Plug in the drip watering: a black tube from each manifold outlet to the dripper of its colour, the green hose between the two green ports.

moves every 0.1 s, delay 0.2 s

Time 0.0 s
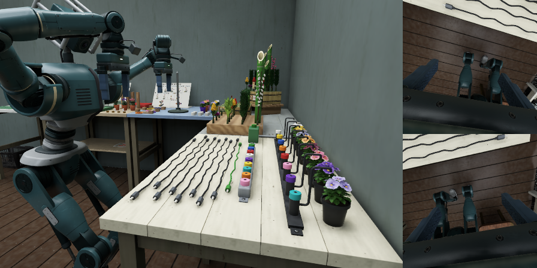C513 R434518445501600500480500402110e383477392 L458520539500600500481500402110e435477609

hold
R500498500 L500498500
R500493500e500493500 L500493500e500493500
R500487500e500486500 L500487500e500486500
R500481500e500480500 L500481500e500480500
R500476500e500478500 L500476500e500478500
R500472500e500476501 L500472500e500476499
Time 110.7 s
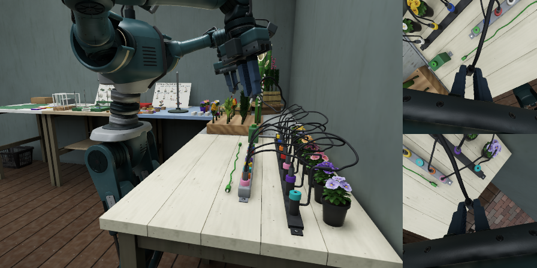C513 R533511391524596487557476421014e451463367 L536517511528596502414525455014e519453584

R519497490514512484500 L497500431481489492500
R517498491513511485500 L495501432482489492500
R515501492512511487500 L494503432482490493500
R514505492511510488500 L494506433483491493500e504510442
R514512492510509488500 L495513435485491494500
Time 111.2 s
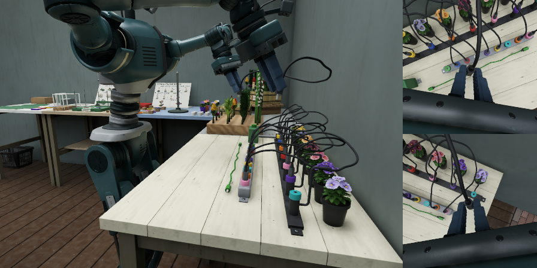C513 R545509386549587503532485406014e445468365 L536516475544587477430517430014e527453559

R513520492509508489500 L496520438487492495500
R512533493507507491500 L498532446488493495500
R511544494506506493500 L501544456490495496500e493536456
R508555497504503496500 L503555471494497497500e494537470
R505560498 L505560485e495538480
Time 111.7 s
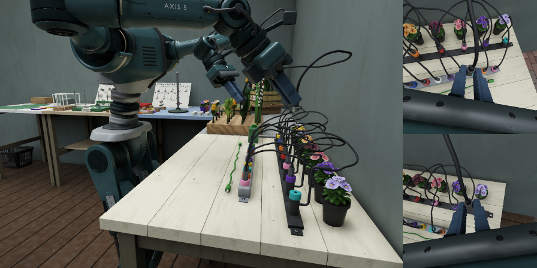C513 R552517381566574508515498401014e442474363 L534524442557574464443503418014e527464530

R503563499e513516504 L505563494e495541487
R502558499e515515505 L506559498e495537492
R501546500e513513505 L504548500e495529495
R500535500 L502535500e495522496
R500518500 L501518500
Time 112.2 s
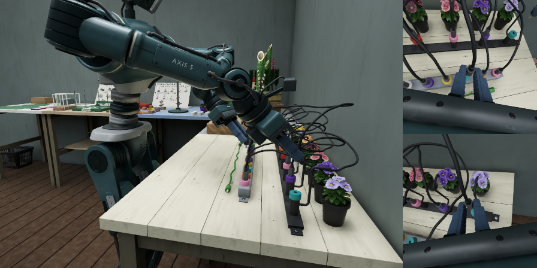C513 R556548380569571510512501401014e447483365 L537554433559571462446500416014e524483519

L501507501
hold
L500500501
hold
hold
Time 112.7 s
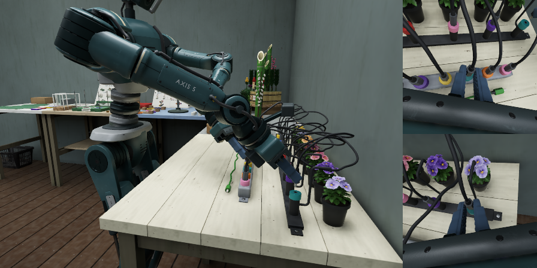C513 R555558380569572509512501401014e450486366 L538563433559571462445501416014e522489518

hold
hold
hold
hold
hold
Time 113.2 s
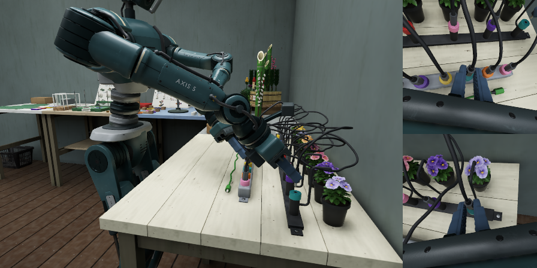C513 R556558380569572509512501401014e450486366 L537563433559571462445501416014e522489518

hold
hold
hold
R501504500500500499500 L500503499499500500500
R501507500499500498500 L501506498
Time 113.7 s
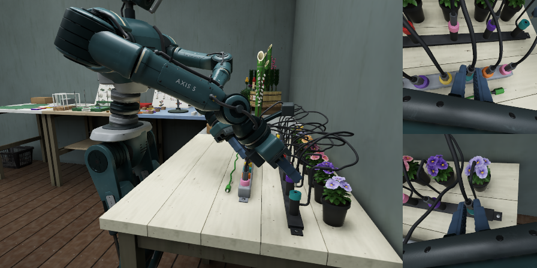C513 R556558380569572509512501401014e450486366 L537563433559571462445501416014e522489518

R501509500 L501508499499500499500
R500508500 L500507499
R499508500 L499507500500500500500
R499507499500501501500 L500506501
L500504501
